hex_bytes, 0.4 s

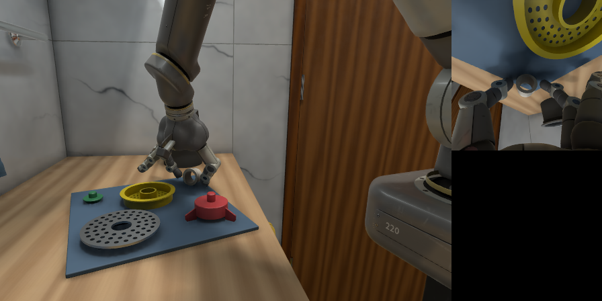R -87 224 689, 5 90 42, -92 -12 36, 53, tips 0 -39 176, 30 122 159, 0 37 178, -30 125 157. Base. Camera 262, 0 23 97, 100 0 0

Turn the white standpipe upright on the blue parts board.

8238017F87F75827EEA6A800800800800800800800800800800800800800800800
